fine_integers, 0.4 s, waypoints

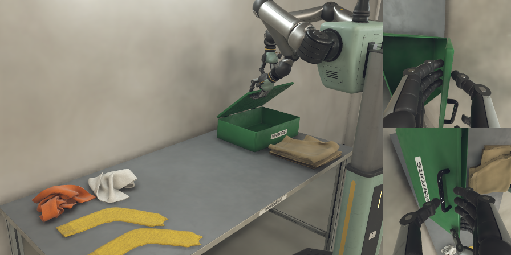R 601 -36 368, -2 0 -100, -99 -17 2, 27, tips 0 -23 145, 23 21 147, 0 22 147, -23 22 146. L 549 112 312, 73 12 -67, 66 13 74, 15, tips 0 17 145, 23 -15 146, 0 -15 147, -23 -15 147. Base. Camera -944 1444 814, 80 -50 -34, -53 -85 2
60122,-3641,36786,23970,-20159,-189,2705,0,-2318,14489,2303,2141,14657,0,2157,14662,-2303,2207,14644,54868,11235,31214,15712,19016,8274,1512,0,1748,14494,2303,-1525,14620,0,-1534,14653,-2303,-1508,14692,0,0,0

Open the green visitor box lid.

55592,-5917,38060,24319,-20446,376,2685,0,-2263,14460,2303,2078,14649,0,2169,14656,-2303,2145,14634,54874,11173,31254,15702,19020,8288,1426,0,1759,14487,2303,-1492,14605,0,-1427,14587,-2303,-1269,14637,8,1,2
